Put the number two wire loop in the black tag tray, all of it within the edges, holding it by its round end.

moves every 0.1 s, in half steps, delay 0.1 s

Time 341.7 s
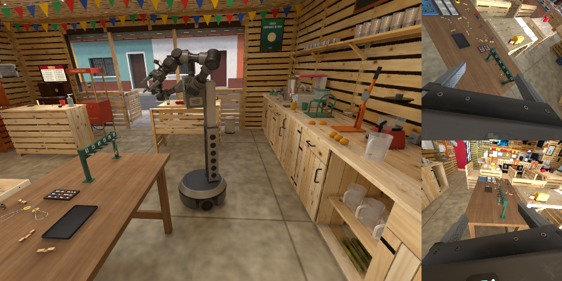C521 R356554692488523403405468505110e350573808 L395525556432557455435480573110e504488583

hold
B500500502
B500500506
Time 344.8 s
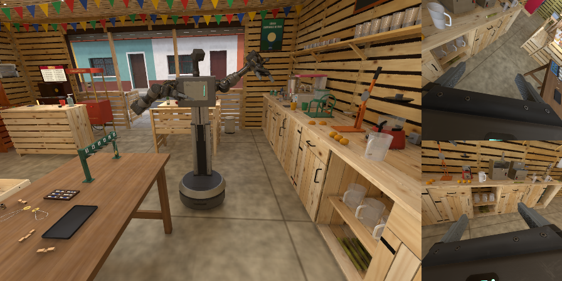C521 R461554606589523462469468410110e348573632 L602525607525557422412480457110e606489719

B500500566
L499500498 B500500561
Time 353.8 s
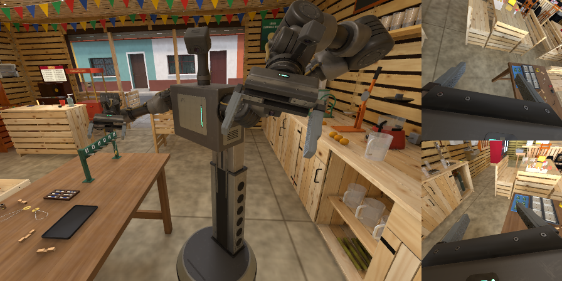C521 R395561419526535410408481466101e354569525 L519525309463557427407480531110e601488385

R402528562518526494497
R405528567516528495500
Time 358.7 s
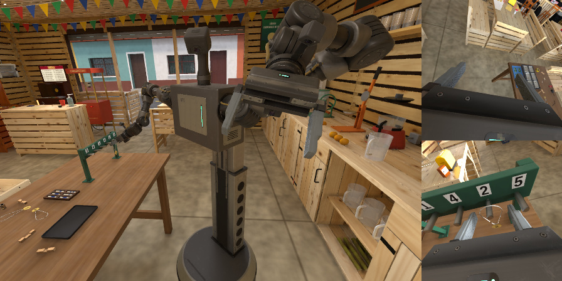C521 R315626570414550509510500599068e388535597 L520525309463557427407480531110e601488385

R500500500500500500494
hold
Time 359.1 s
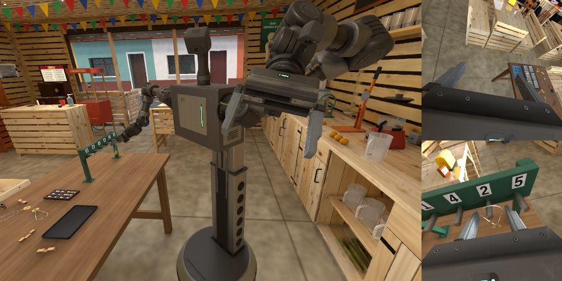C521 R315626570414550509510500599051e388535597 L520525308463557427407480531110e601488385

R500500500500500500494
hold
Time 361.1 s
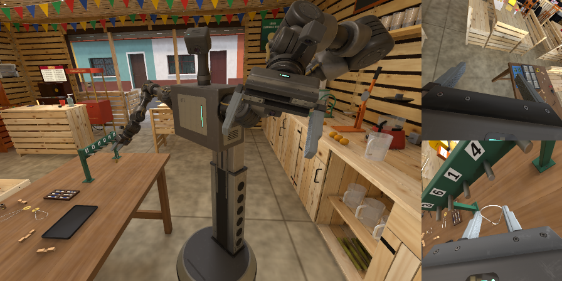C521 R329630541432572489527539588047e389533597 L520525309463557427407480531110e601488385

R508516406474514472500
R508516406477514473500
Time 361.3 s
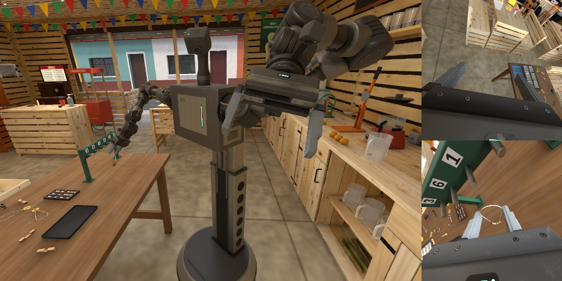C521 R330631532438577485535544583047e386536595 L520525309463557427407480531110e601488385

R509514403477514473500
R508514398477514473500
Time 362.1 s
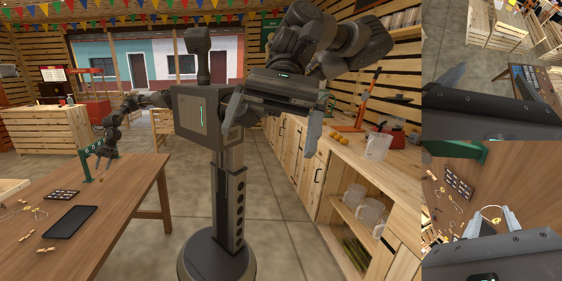C521 R333638489466589470570546555047e365552570 L520525308463557427407480531110e601488385

R504514386484520472500
R503514385485520474500
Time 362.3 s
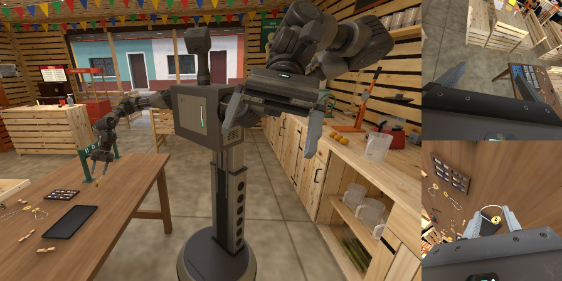C521 R333639480472590467576542549047e361556562 L520525308463557427407480531110e601488385

R501514386487522473500
R500512387488524474500
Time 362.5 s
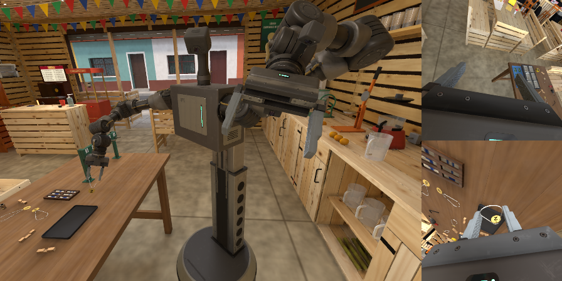C521 R334641468478591464583537541047e357560552 L520525309463557427407480531110e601488385

R500514387489524473500
R499514390491526474500
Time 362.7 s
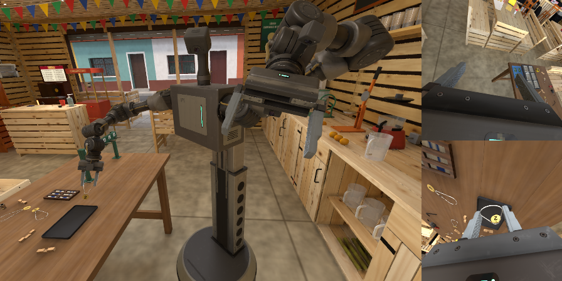C521 R334642454485591461591528530047e355563542 L520525308463557427407480531110e601488385

R496514390492528476500e493520392
R496516392495528476500e499516390
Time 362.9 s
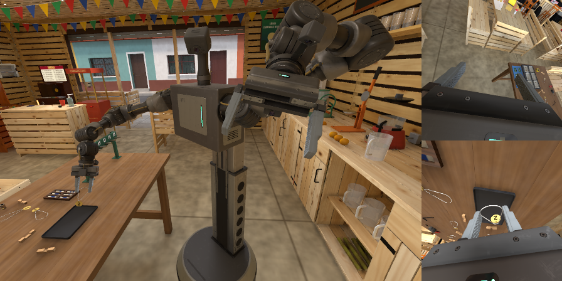C521 R334644442490591460596519520047e354566531 L520525308463557427407480531110e601488385

R495518398496528478500e505516388
R495520414501528482500
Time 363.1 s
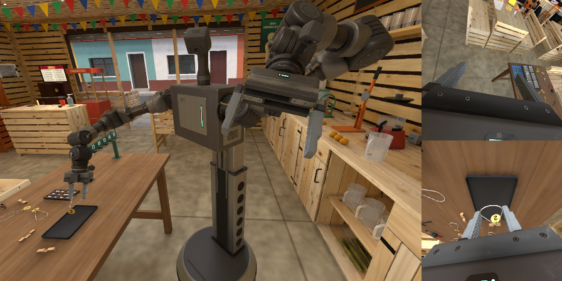C521 R333646431494591459599511510047e354568520 L520525309463557427407480531110e601488385

R493518435502526486500
R494516459502520489500
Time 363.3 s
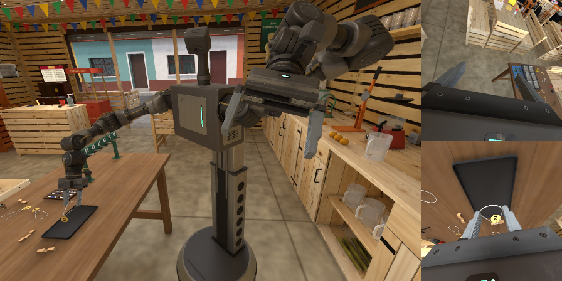C521 R333647424496591460600506503047e355569509 L520525308463557427407480531110e601488385

R496516478502512493500
R498510491500506497500
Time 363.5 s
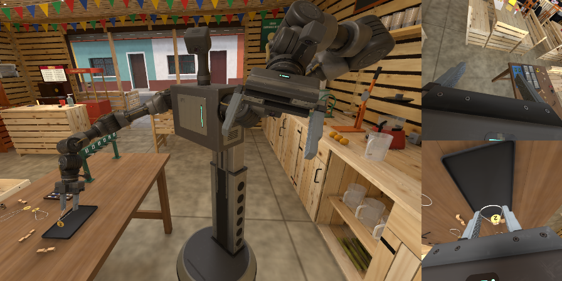C521 R332650419497592461600501494047e356570502 L520526308463557427407480531110e601488385

hold
hold
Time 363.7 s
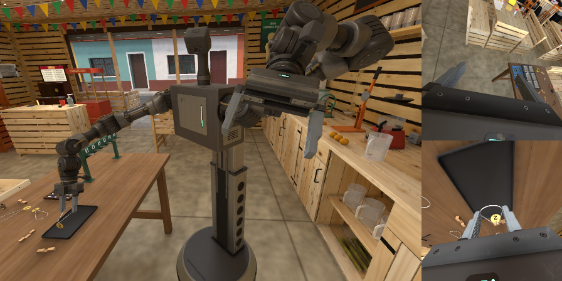C521 R332651418497592461600500493047e357571499 L520525308463557427407480531110e601488385

hold
hold
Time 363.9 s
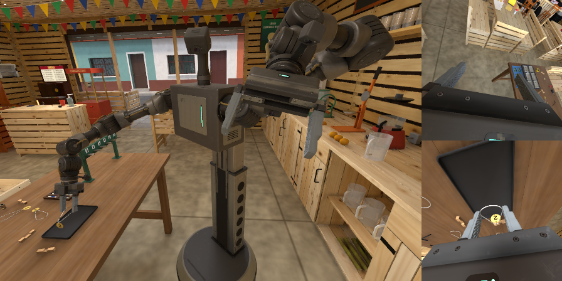C521 R332651418497592461600500493047e357571500 L520525308463557427407480531110e601488385

R499518508503500500500
R496534518504500499500
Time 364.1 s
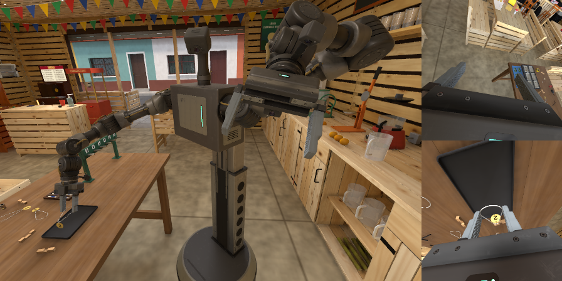C521 R332651418497592461600500493047e357571500 L520525308463557427407480531110e601488385

R498532524
R499520528
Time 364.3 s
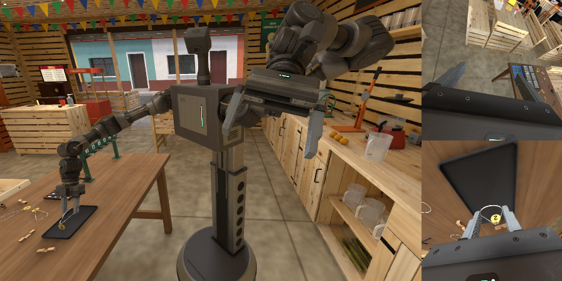C521 R332655420497593463600500493047e358572499 L520525308463557427407480531110e601488385

R502516529
R503518528
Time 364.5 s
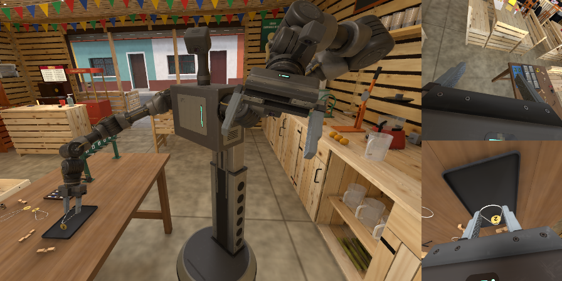C521 R332656422497593463600500493047e357573502 L520525308463557427407480531110e601488385

R503524520
R501528514
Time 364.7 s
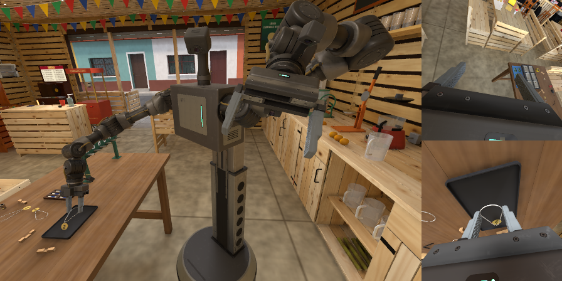C521 R332659426497593463600500493047e357574504 L520525309463557427407480531110e601488385

R499526508
R501522504
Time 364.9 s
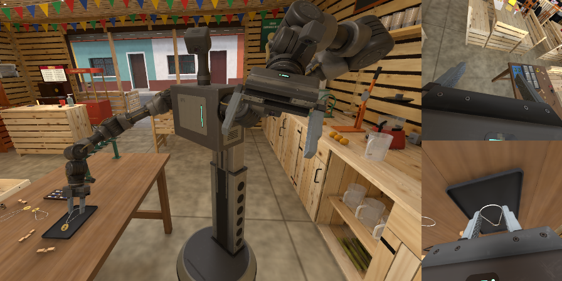C521 R332662427498593463600500493047e358576505 L520525308463557427407480531110e601488385

hold
hold
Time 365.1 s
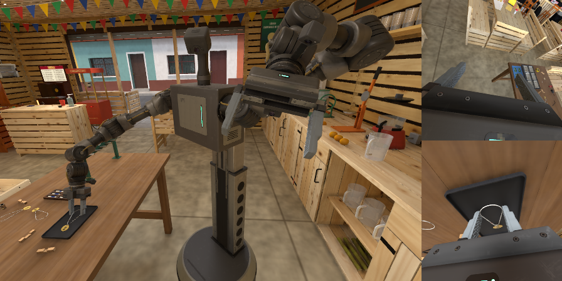C521 R332664427498593463600500493047e358577505 L520525308463557427407480531110e601488385

hold
hold
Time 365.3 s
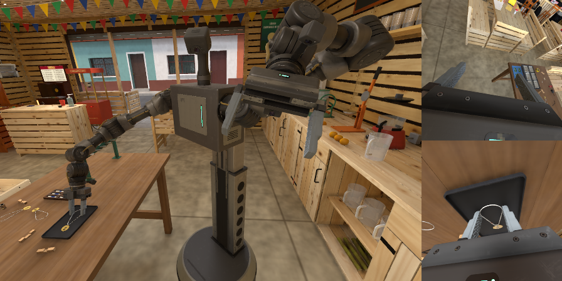C521 R332664427497593463600500493047e358577505 L520525308463557427407480531110e601488385

R500500500501500502513
hold
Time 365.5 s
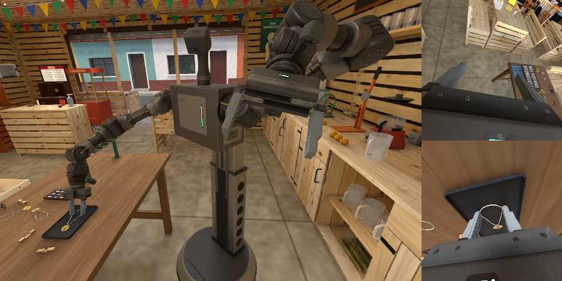C521 R332664427497593463600500493047e358577505 L520525308463557427407480531110e601488385

hold
hold
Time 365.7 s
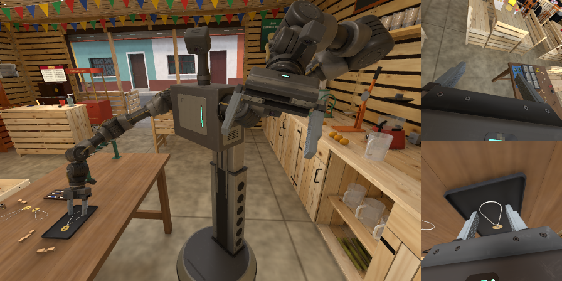C521 R332664427497593463600501493060e358577505 L520525308463557427407480531110e601488385

R498498501
R500486503
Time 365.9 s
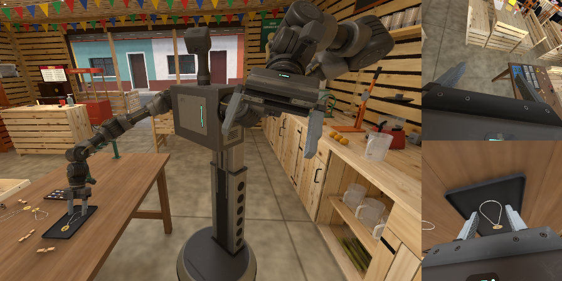C521 R332664427497593463600501493060e358577505 L520525308463557427407480531110e601488385

R501470504500500500525
R500442510
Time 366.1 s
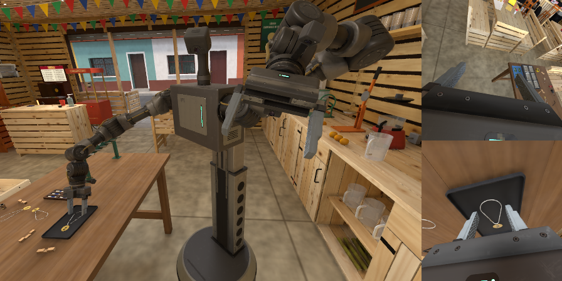C521 R332662428497593463600501493060e358577506 L520525308463557427407480531110e601488385

R501416517
R503400523
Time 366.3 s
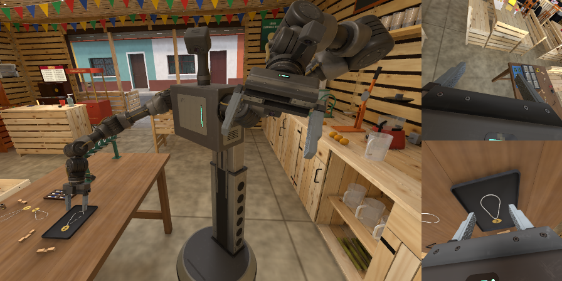C521 R332655429497593463600501493081e357575508 L519525308463557427407480531110e601488385

R502404526e479446536
R501440517
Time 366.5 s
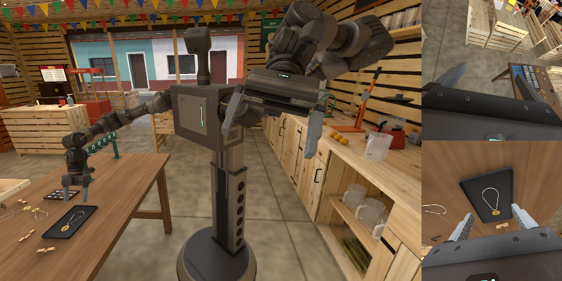C521 R332645431496593463600501493085e355570513 L520525308463557427407480531110e601488385

R499476506
hold
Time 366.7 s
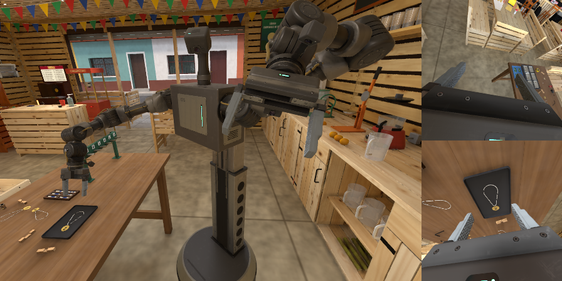C521 R332640433496593463600501493085e353565515 L520525309463557427407480531110e601488385

R499500498
hold
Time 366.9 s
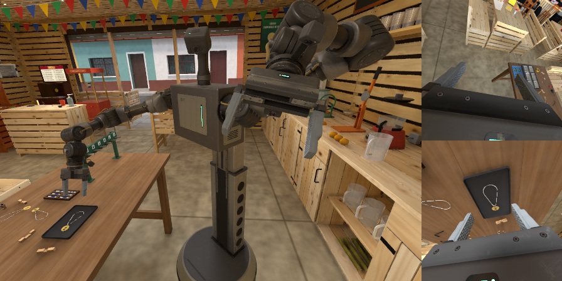C521 R332640433497593463600501493085e353565515 L520525308463557427407480531110e601488385

hold
hold
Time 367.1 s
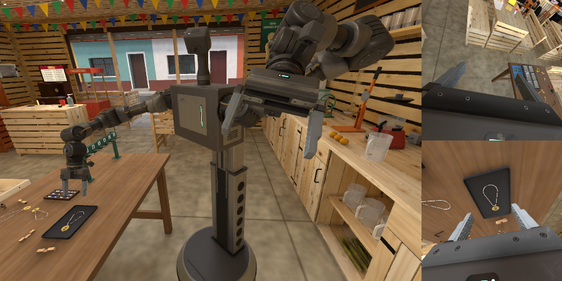C521 R332640433497593463600501493085e353565515 L519525308463557427407480531110e601488385

hold
hold
hold
